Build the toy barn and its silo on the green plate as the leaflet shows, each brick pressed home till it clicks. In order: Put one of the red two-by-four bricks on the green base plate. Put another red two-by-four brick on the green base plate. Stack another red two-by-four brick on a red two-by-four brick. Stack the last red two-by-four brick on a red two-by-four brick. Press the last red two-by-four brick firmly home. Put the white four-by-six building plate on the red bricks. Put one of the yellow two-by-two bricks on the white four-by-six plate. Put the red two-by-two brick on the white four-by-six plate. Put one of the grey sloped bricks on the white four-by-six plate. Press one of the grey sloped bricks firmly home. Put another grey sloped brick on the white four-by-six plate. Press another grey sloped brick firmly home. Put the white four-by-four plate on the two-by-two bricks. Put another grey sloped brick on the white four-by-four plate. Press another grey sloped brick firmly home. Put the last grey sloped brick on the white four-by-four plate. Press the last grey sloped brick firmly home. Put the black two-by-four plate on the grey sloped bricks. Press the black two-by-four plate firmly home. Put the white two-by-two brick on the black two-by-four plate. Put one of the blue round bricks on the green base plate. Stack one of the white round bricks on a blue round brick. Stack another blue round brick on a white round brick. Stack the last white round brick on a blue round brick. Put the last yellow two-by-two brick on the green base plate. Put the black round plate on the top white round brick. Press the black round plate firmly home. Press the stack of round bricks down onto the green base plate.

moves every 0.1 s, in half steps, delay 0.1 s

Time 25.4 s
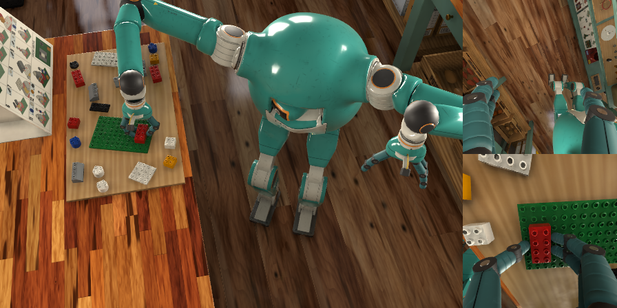C556 R429829496495600500401495512033t500475644i512525646m488525646e427766571 L606781424500600500404500529126t500575645i512426647m488426647e670758442

R492462509500498500500t500496501i500504501m500504501
R474466525499494498500t500496501
R454474546500490500500i500504500m500504500
R433480567500484500500t500498500i500502500m500502500
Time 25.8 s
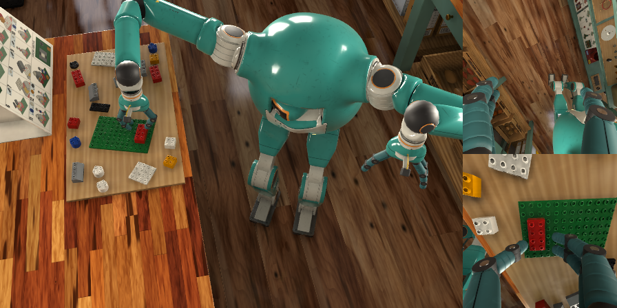C556 R428822497495600500401495510038t500472645i512527646m488527646e428766574 L606781424500600500404500529126t500575645i512426647m488426647e670758442

R421484581502480499500
R412488588502478499500t500499500
R412490588500478500500e530512543
R412494588500480500500e528504537
